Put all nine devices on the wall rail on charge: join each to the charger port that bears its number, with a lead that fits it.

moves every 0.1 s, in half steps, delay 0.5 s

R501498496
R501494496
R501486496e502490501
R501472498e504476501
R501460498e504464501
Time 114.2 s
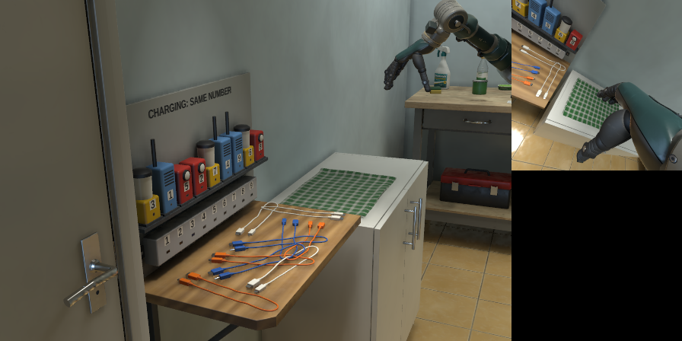C517 R605564645500600499418500557096t515488623i521606624m504606625r487607622l472604602e692554660

R501452496e500458500
R499446496e498454499
R499454496e502460499
R501460496e502464501
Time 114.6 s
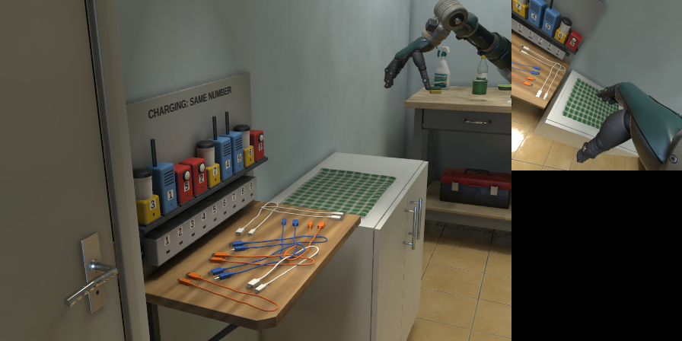C517 R605561645500600499418500557096t515488623i521606624m504606625r487607622l472604602e692553660

R501460498e502462501
R501456498e502458501
R501454496e502458499
R501458496e502462499
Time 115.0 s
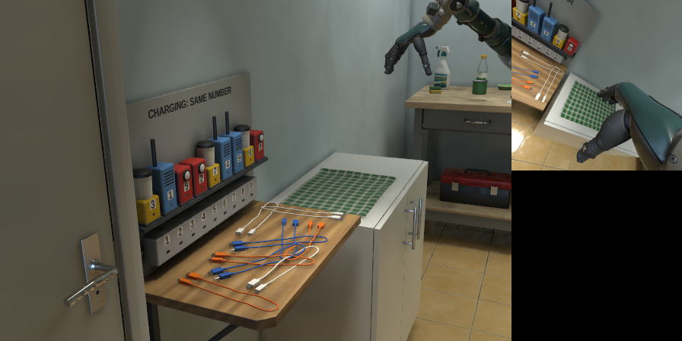C517 R605551645500600499418500557096t515488623i521606624m504606625r487607622l472604602e691544660

R501462496e502466501
R501462496e504464501
R501462496e504464501
R501460496e502464501
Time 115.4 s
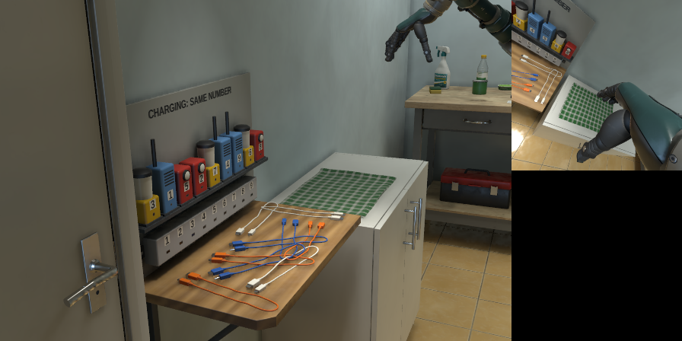C517 R605542645500600499418500557096t515488623i521606624m504606625r487607622l472604602e691535660

R501462496e504464501
R501472496e507468502
R501486498e507482502
hold
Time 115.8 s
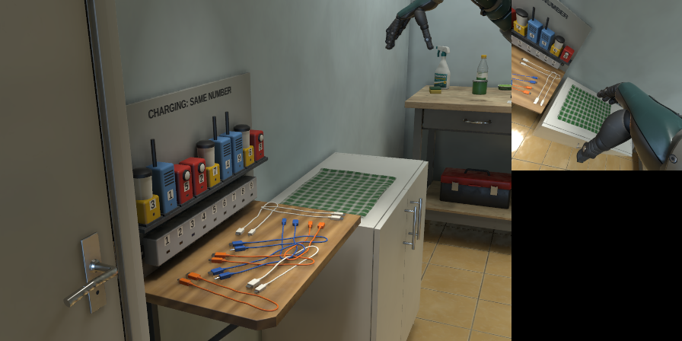C517 R605533645500600499418500557096t515488623i521606624m504606625r487607622l472604602e691526659

hold
R499496496
hold
hold
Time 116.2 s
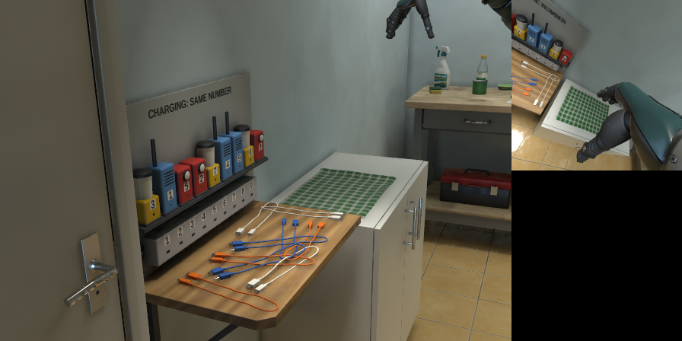C517 R605527645500600499418500557096t515488623i521606624m504606625r487607622l472604602e692518660

B502502501
B506508502
B512515504
B519523506
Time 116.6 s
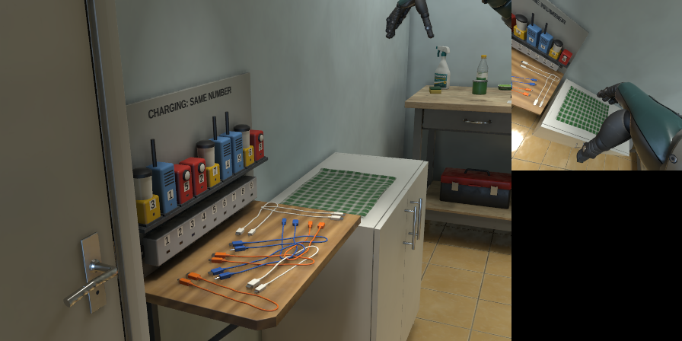C517 R605527645500600499418500557096t515488623i521606624m504606625r487607622l472604602e692517660

B525531508
B529537509
B533542510
B537546512
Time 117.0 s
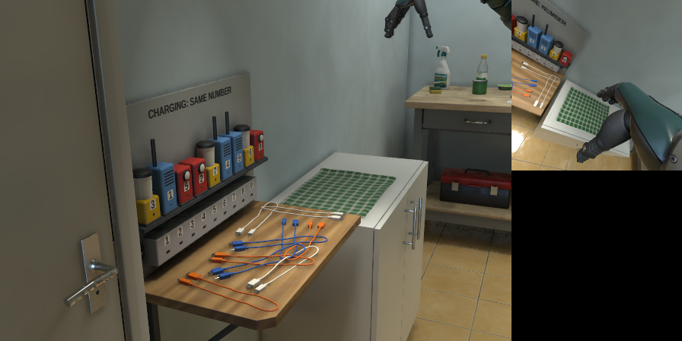C517 R603526644499600499418500557096t515488623i521606624m504606625r487607622l472604602e690517659

B540550513
B541552513
B542554513
B542554514
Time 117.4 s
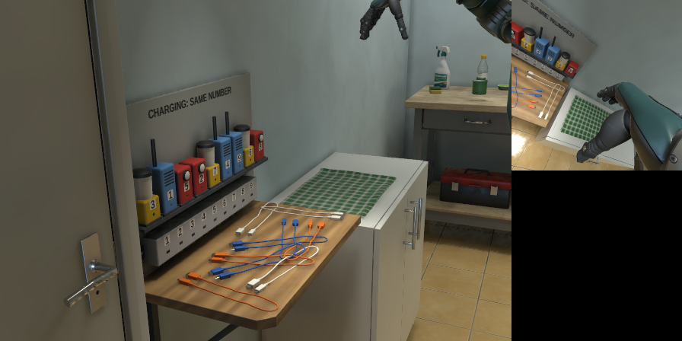C517 R582527636500600499416500555096t515488623i521606624m504606625r487607622l472604602e671517655

B542553514
B540550513
B538547511
B534542511
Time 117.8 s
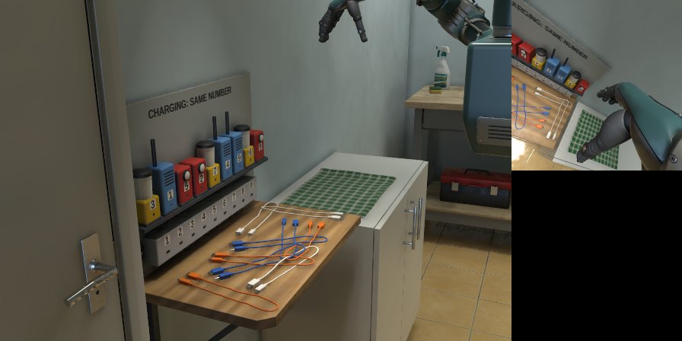C517 R551527625500600499414501551096t515488623i521606624m504606625r487607622l472604602e641517646

B530537510
B525532508
B520525506
B514518504
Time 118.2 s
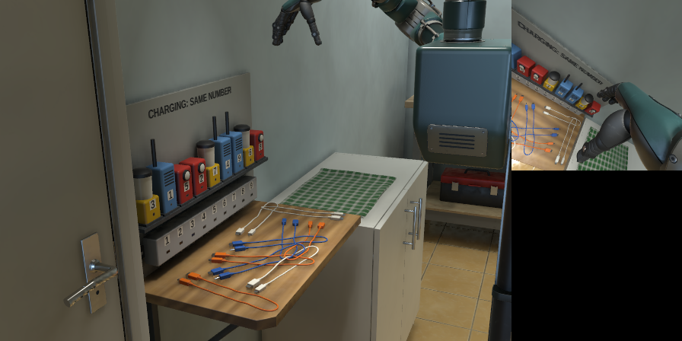C517 R520527610500600499412501548096t515488623i521606624m504606625r487607622l472604602e609517636

B508510503
hold
hold
hold
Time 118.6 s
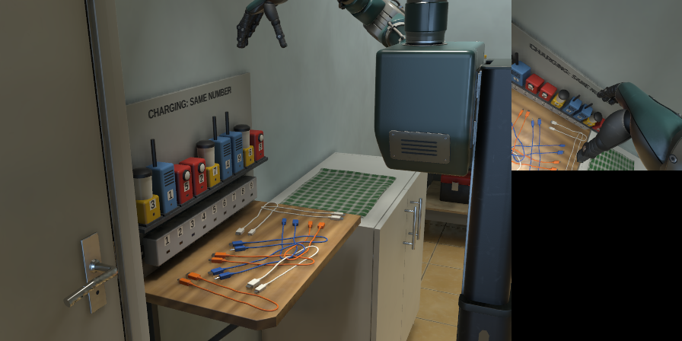C517 R500527600500600499411501546096t515488623i521606624m504606625r487607622l472604602e586517627

hold
hold
hold
hold
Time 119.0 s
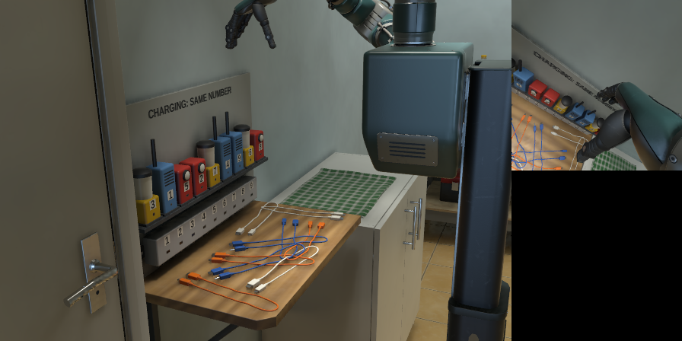C517 R495526598500600499411500545096t515488623i521606624m504606625r487607622l472604602e579517625

hold
hold
E486507
E459521
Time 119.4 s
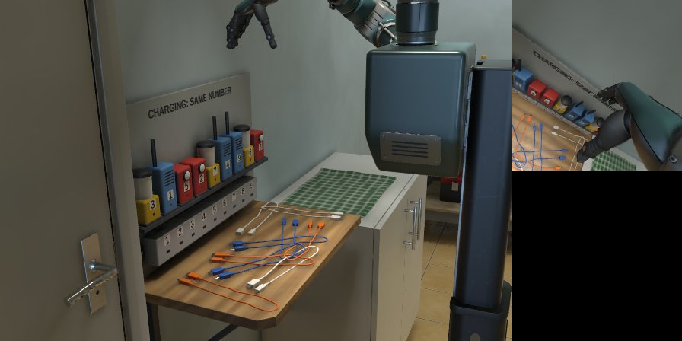C517 R495526598500600499411500545096t515488623i521606624m504606625r487607622l472604602e579517625

E424538
E395553
E380561
E382561
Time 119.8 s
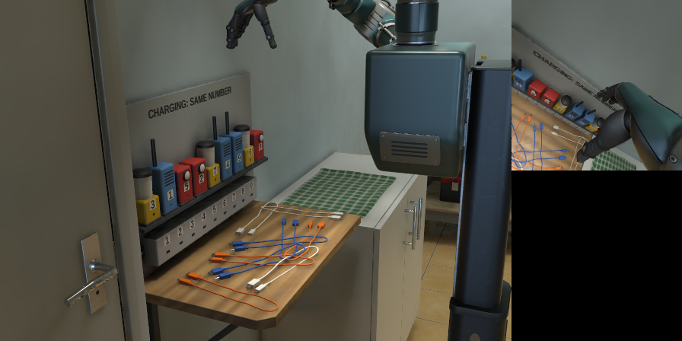C517 R495526598500600499411500545096t515488623i521606624m504606625r487607622l472604602e579517625

E401551
E435533
hold
hold
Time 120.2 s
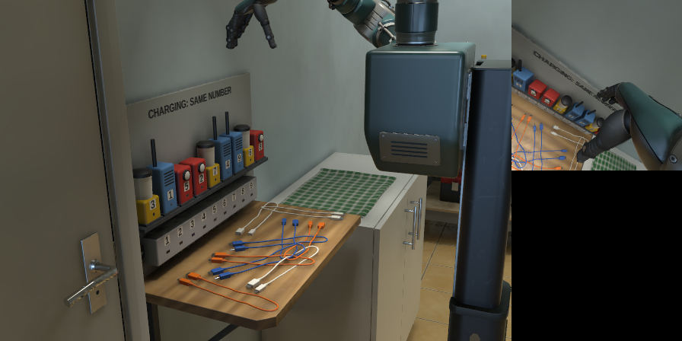C517 R495526598500600499411500545096t515488623i521606624m504606625r487607622l472604602e579517625

hold
hold
hold
hold
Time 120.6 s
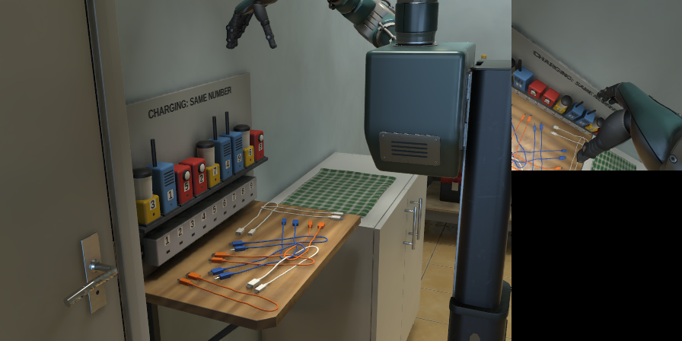C517 R495526598500600499411500545096t515488623i521606624m504606625r487607622l472604602e579517625

hold
Ri499500500m500496500
Ri497500500m500476497r500484501l500495502
Ri496500500m501449480r500456492l502471507
Ri495500500m502445456r502438465l506442491
Rm502466457r503453448l507442463
Rm501488474r502479458l505468455
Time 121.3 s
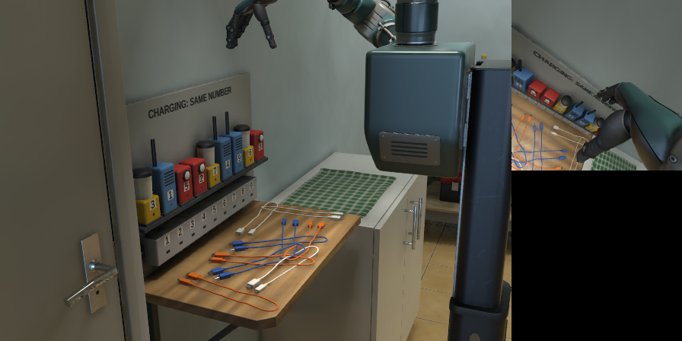C517 R495526598500600499411500545096t515488623i521606624m504606625r487607622l472604602e579517625

Rm501497492l501493470
Rm500499495l500500490
Rr500500498l501500498
Rr500500498l501500498
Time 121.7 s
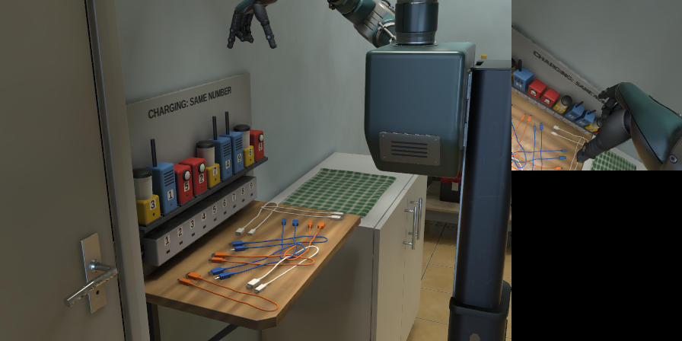C517 R495526598500600499411500545074t515488623i516605624m505548594r488549601l475557603e579517625

Rm500500499r500500498
Rr500500498l500500498
Rl500500498
hold
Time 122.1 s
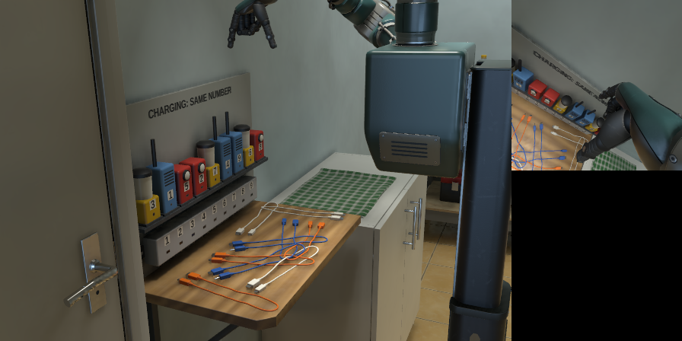C517 R495526598500600499411500545072t515488623i515605624m506543576r490540570l479538564e579517625

Rr500501499
Rl500500499
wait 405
R522504485499502502500t500501500i500496501
R542512472496510502500t500506502i500488502
R553522465499528502500t500512501i500483501
R551534461502544497500t500515501i500486501
R538542461505554494500i500489500e491466488
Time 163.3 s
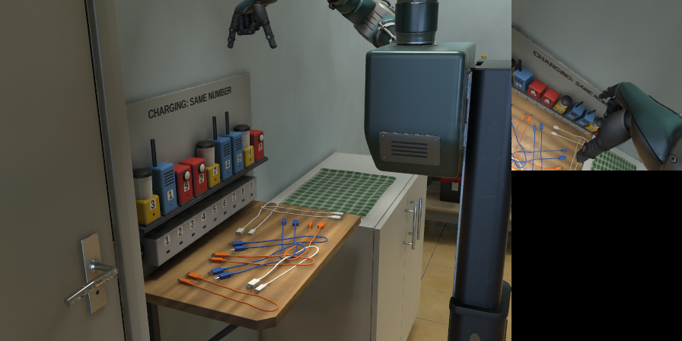C517 R495526598500600499411500545072t515488623i515605624m506543574r490540566l479539560e579517625

R524544466507556491500t500510500i500488500e485442480
R521544470509556489500t500512500i500489500e478432473
R518544474507558491500t500511500i500489500e470430467
R514546476506558489500t500510500i500488500e465430460
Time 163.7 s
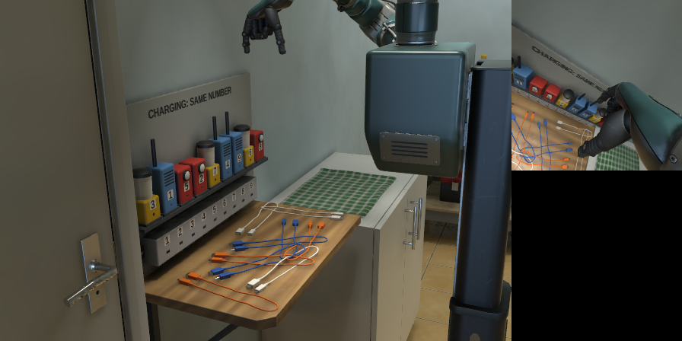C517 R504530592499600498418500557056t515497625i515591625m506543574r490540566l479539560e583518625

R511548476504556488500t500509500i500494500e460430453
R507548478503556487500t500509500i500494500e458432447
R505548478503556487500t500503500i500498500e455434441
R503548480500558487500t500508498i501488497m500500499r500500499l500500499e451444439
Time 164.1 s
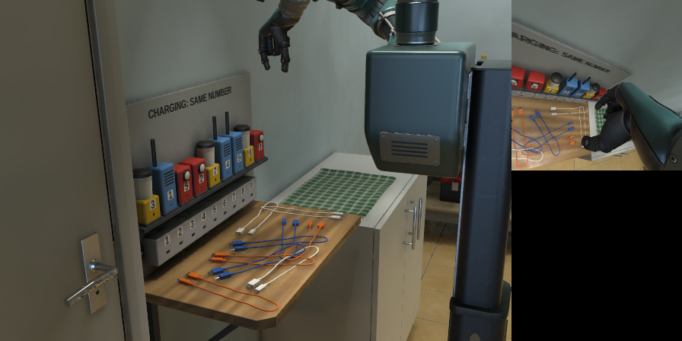C517 R509540586505600502448501585034t515511625i515577626m506543574r490540566l479539560e579507621

R502550481499558489500t500502500i500499500m500501500r500499500l501500500e448472456
R501550483499556489500t500504499i500497499m500501500r500499500e443502478
R500552484496554489500t501511498i501492498m500500498r500500498l500501498e445518490
R500552484496556489500t500499500i500502500m500499500r500501500l500501500
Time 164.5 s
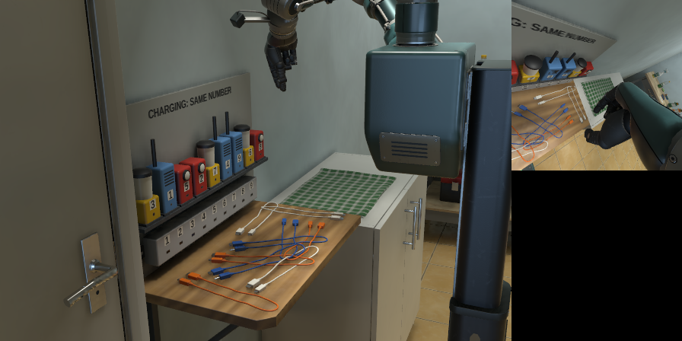C517 R512551581515599501488501599019t515522625i515568626m506543574r490540566l479539560e570491611

R500552484495556491500t499499501i499506501l500500501
R498552483493556492500i499508502l500500501
R497554485492556491500m500500501e471548521
R496554486491556493500
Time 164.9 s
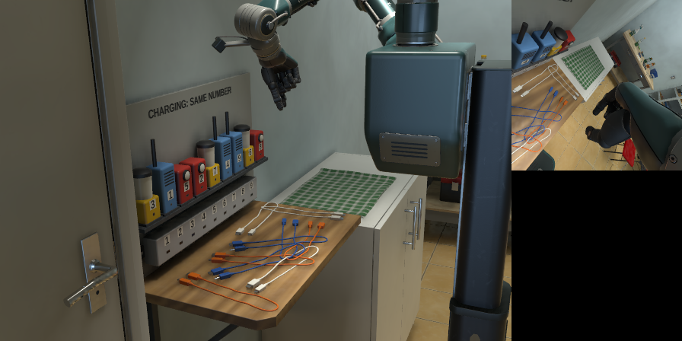C517 R512564577523597490536501593009t516528623i516561624m506544574r490540565l479539559e555486600

R494554488489556494500
R494554488491556495500
R494554488491556495500e502562540
R493554487490556497500e514578550
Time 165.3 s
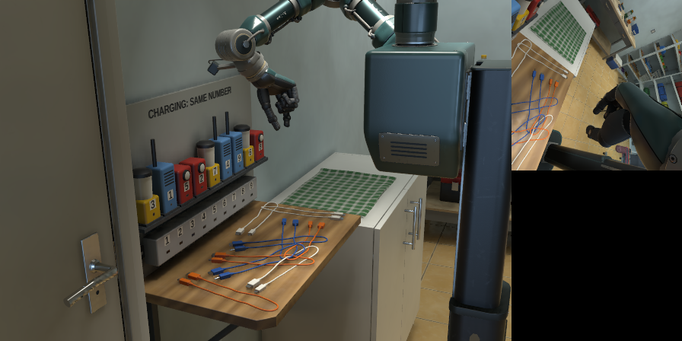C517 R512574574523595478568501574012t515527624i515566625m506543574r490541566l478539560e549491601

R493554489488556499500e524580550
R493554489489556501500e530582546
R490554490489556501500e533570539
R489556489489556501500
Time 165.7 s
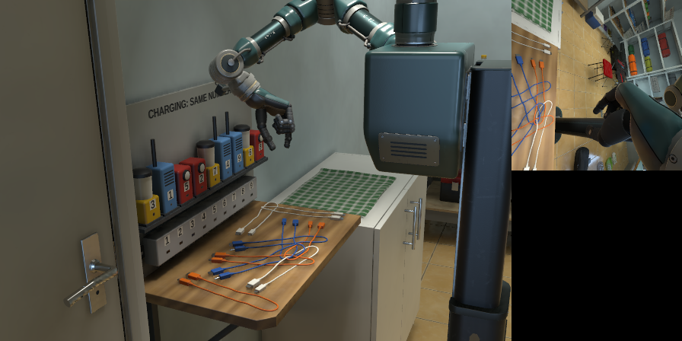C517 R510586572515592463592501539013t515527624i515566626m506543575r490541566l478540559e545501606

R487554487490556503500
R487554487491556505500e545558527
R487554490491556505500e550560527
R486554492489556507500e550548521
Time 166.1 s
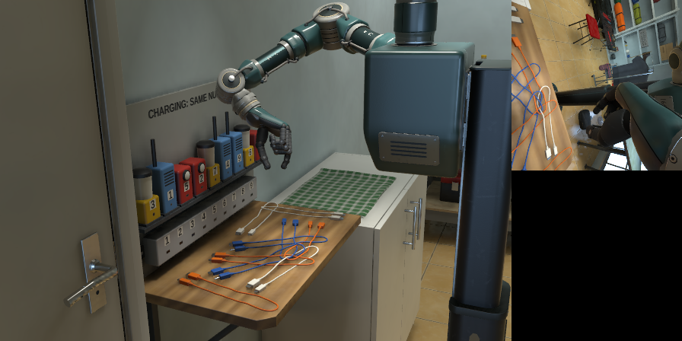C517 R507598569498588453600501497013t515527624i515566626m506543575r490541566l478540559e549518616

R483554489491556508500
R481556488491556508500
R477554490493556509500
R475554493493556512500
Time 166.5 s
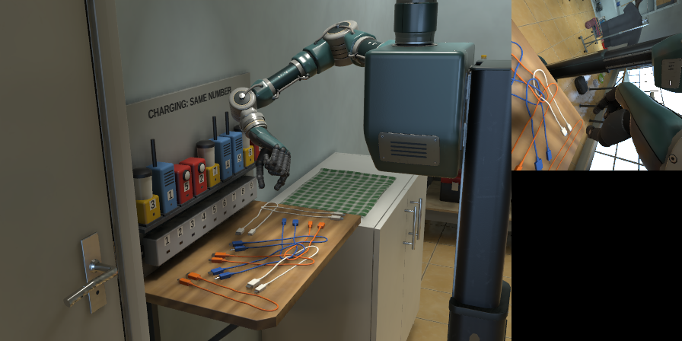C517 R504610567476584452590500456013t515527624i515566626m506543575r490541566l478540559e557529622

R473554492493556512500
R469554494494556513500
R462552493495556516500
R456552498498556519500
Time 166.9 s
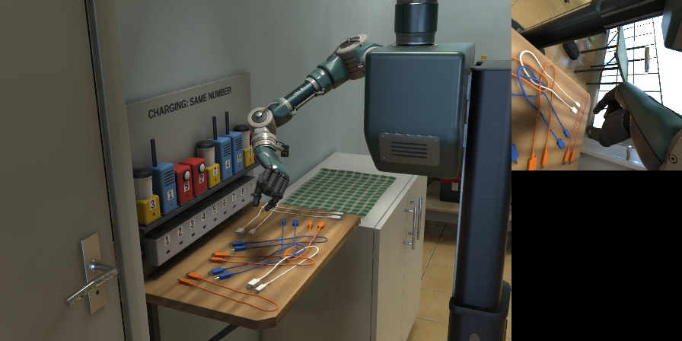C517 R499622566454580461564500423013t515527624i515566626m506543575r490541566l478540559e566539626

R450550502500554520500
R445544508501544518500
R443538514502532517500
R450526514502516514500
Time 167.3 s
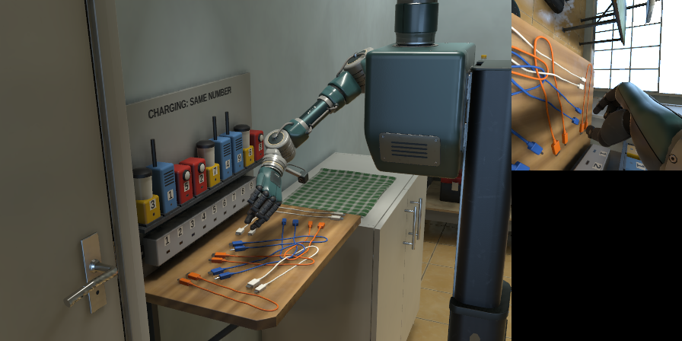C517 R491634567435574482526499403013t515527624i515566626m506543575r490541566l478540559e573548627

R464514510503504510500
R480502502501500506500
hold
R500498497
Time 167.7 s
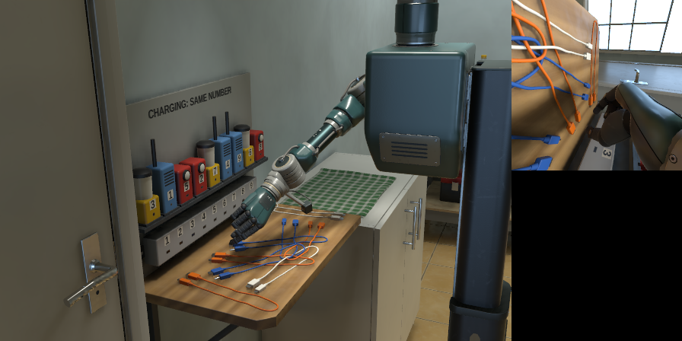C517 R480645570425565507490500400013t515527624i515566626m506543575r490541566l478540559e575563624

R500498497
R500502497
R501514498503498500500
R503528500
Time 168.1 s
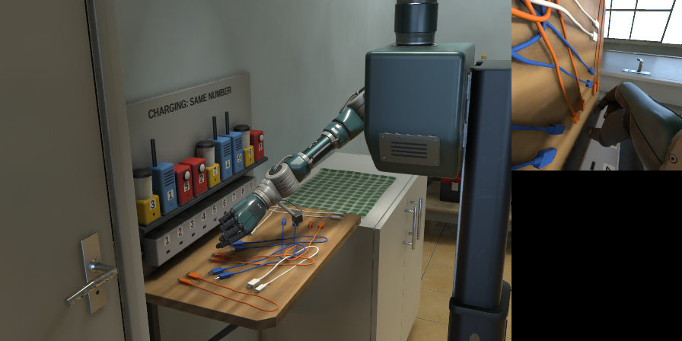C517 R474648572422561511485499401013t515527624i515566626m506543575r490541566l478540559e575572621

R501532498503498500500
R498530499
R498522499
R500516497
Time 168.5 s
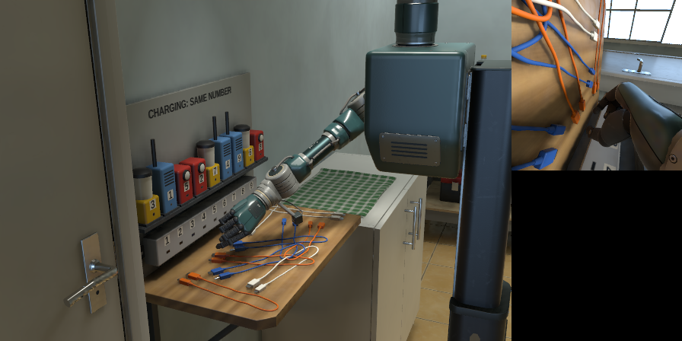C517 R474648572422561511486499401013t515527624i515566626m506543575r490541566l478540559e575573621

hold
hold
hold
Rt501504500i500497500
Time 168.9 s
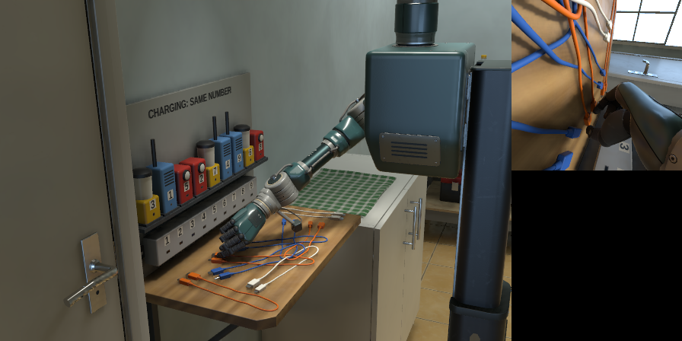C517 R474655573422561511487501401012t515527624i515566626m506543575r490541566l478540559e575577619

Rt500506500i500495500
Rt500506500i500494500
Rt500505500i500494500
Rt500501500i500497500
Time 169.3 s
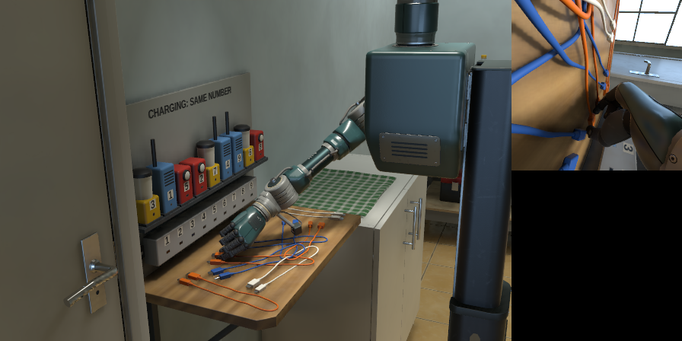C517 R473656573422561511487501401012t515527624i515566626m506543575r490541566l478540559e575579618

R501500498t501510497i502489497m500500498r500500499l501500499
Rt502519493i503481492m500500497r500500497l501500497
Rm500500497
Rt501511497i502489496m500500497r500500497
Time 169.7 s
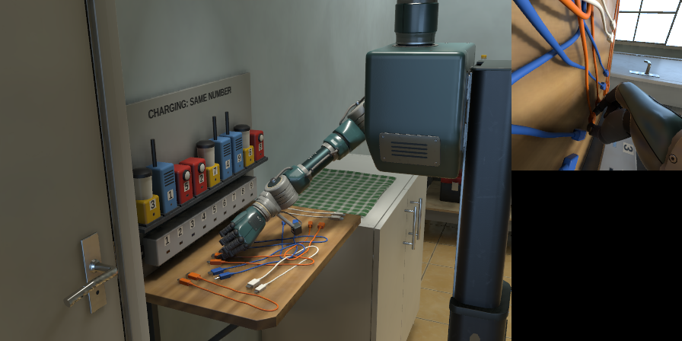C517 R473656573422561511487501401006t515532625i515562626m506543575r490541566l478540559e575579618

Rm500500497r500500497l500500498
Rm500500497l501500498
Rt501511496m500500497r500500497l500501498
Rm500500497l500501498
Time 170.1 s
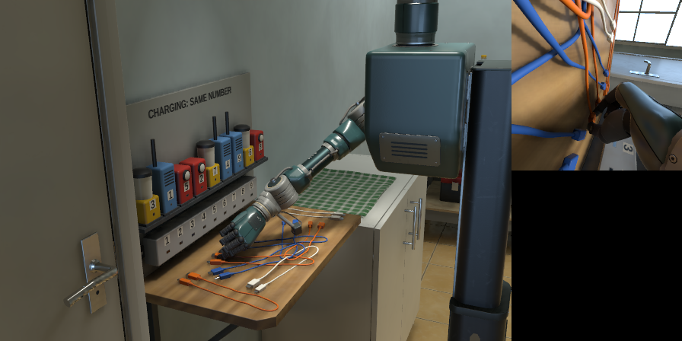C517 R474656573422561511487501401003t515534624i515560626m506543572r490540564l479540557e575579618

R501498496m500500497r500501497l500500498
R501486496m500500497l500501498
R502472497
R499458494500506500500m500501497r500501498l500501498
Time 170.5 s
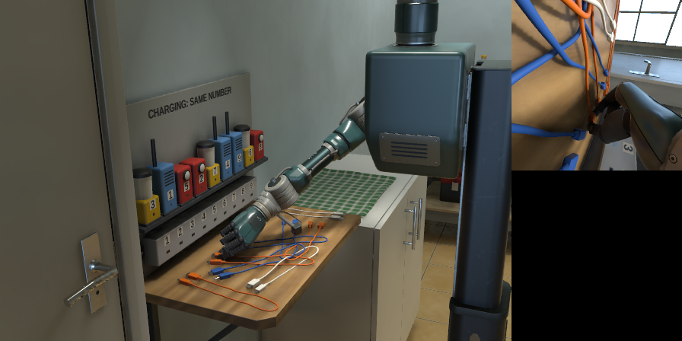C517 R474656573422561511487501401004t515533624i516560625m507544569r490540561l479540555e575579618

R497454490500514500500
R488454486499526502500
R480460484499536502500r499502499
R467474490499536502500
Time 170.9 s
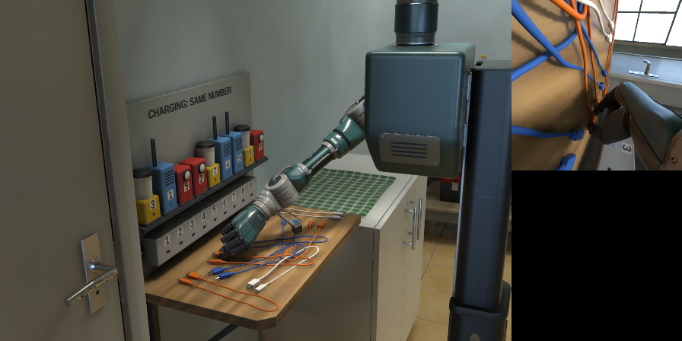C517 R474655573422561511487501401004t515533624i516560625m507544565r490541558l478541552e575578618

R457488499499530502500
R459498506499518502500
R471500508499508502500
R486500504
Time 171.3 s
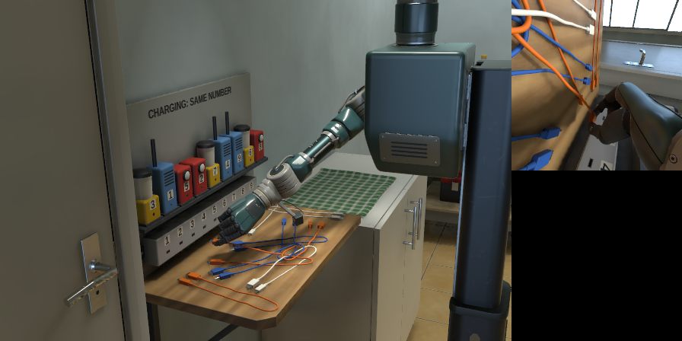C517 R472645571424561522473500404004t515533624i516560625m507545563r490542556l478541551e574572621

hold
hold
hold
hold
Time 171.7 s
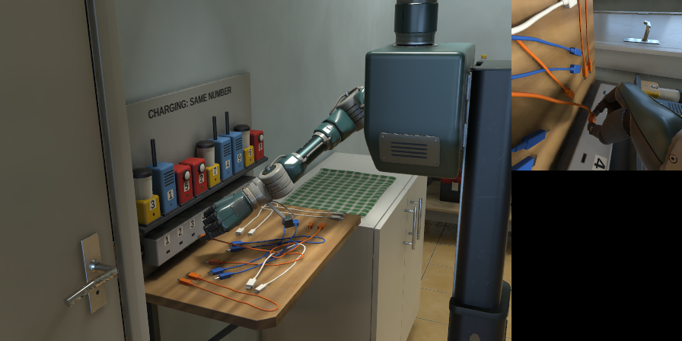C517 R463643573429561535455499411004t515533624i516560625m507545563r490543556l478542551e567573619

hold
R502500494
hold
hold
R501498498
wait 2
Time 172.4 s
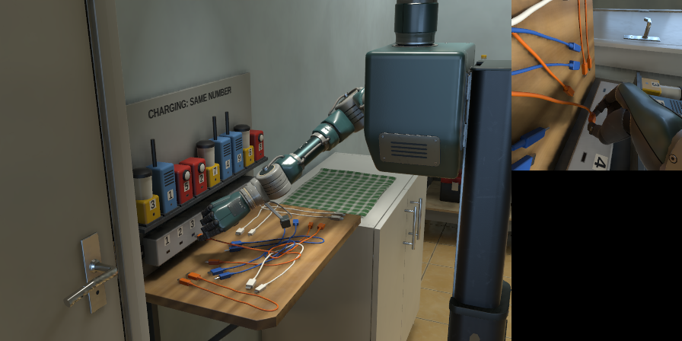C517 R463643573428560535455499411004t515533624i516560625m507545563r490543556l478542551e566574619

Rt503511497
hold
hold
hold
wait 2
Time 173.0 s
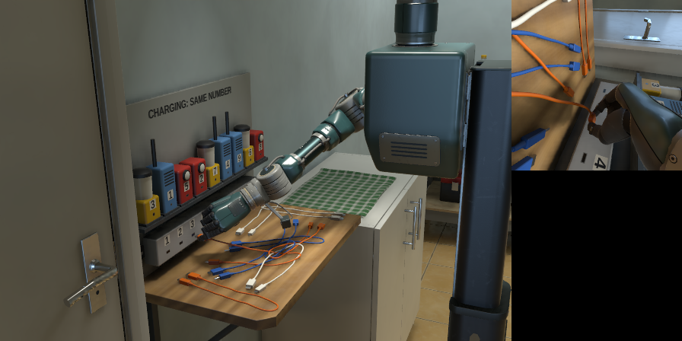C517 R463643573428560535455499411004t515533624i516560625m507545563r490543556l478542551e566574619

hold
hold
hold
hold
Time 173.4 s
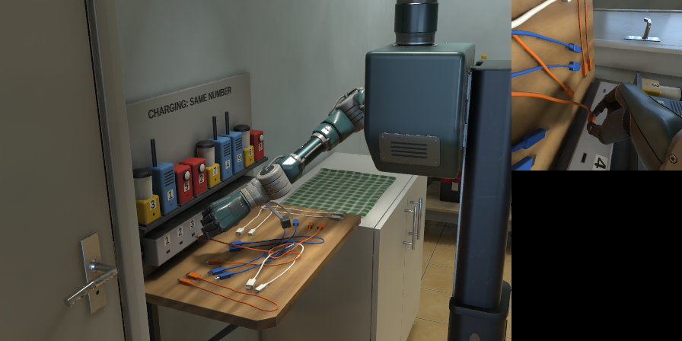C517 R463643573428560535455499411005t516533624i516560625m507545563r490543556l478542551e566574619

hold
hold
Rt500511497
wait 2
R494498501501498496500
R491496505502498494500
R488496506t502513496i502488496
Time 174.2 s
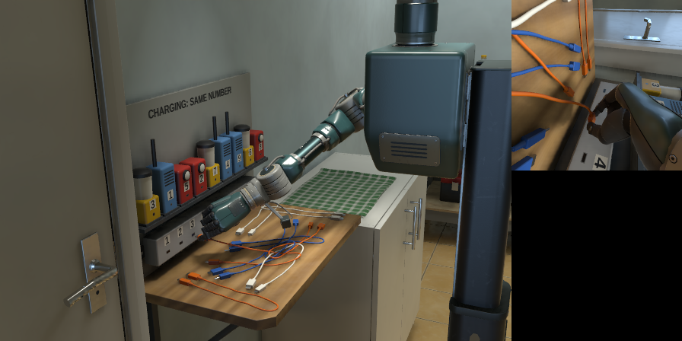C517 R463643573428560535455499411005t516533624i516560625m507545563r490543556l478542551e566574619

R493498502501500498500t501511497i501489497
hold
R497498500
Ri502489496
